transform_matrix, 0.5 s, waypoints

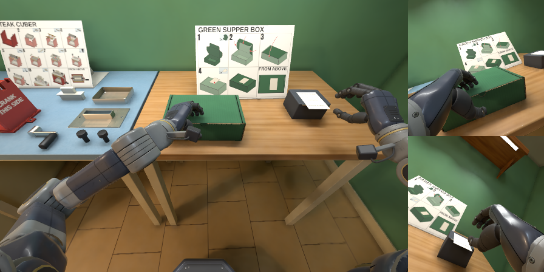R 506 -396 1009, 87 8 -49, 50 -4 87, 28, tips 15 26 124, 21 69 125, 4 68 125, -13 69 122, -28 71 109. L 496 15 943, 44 -47 -76, -86 1 -50, 60, tips 15 -9 124, 22 -84 126, 4 -84 125, -13 -84 122, -28 -87 109. Base. Head 0 45. Camera 113 -1 1271, 71 0 -71, 0 -100 0
right matrix: -0.052 0.498 0.865 0.506 0.996 -0.035 0.081 -0.396 0.071 0.866 -0.494 1.009; gripper: 0.028; thumb: 0.015 0.026 0.124; index: 0.021 0.069 0.125; middle: 0.004 0.068 0.125; ring: -0.013 0.069 0.122; little: -0.028 0.071 0.109
left matrix: -0.244 -0.863 0.442 0.496 -0.881 0.008 -0.472 0.015 0.404 -0.505 -0.763 0.943; gripper: 0.060; thumb: 0.015 -0.009 0.124; index: 0.022 -0.084 0.126; middle: 0.004 -0.084 0.125; ring: -0.013 -0.084 0.122; little: -0.028 -0.087 0.109
base: 0.000 0.000 0.000
head: -0.001 0.785

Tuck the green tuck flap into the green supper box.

right matrix: 0.014 0.474 0.880 0.500 1.000 -0.007 -0.012 -0.414 0.001 0.880 -0.474 1.008; thumb: 0.015 0.025 0.124; middle: 0.004 0.069 0.125
left matrix: -0.243 -0.864 0.441 0.496 -0.881 0.006 -0.473 0.015 0.405 -0.503 -0.763 0.940; index: 0.021 -0.085 0.126; middle: 0.004 -0.085 0.125; ring: -0.013 -0.081 0.121
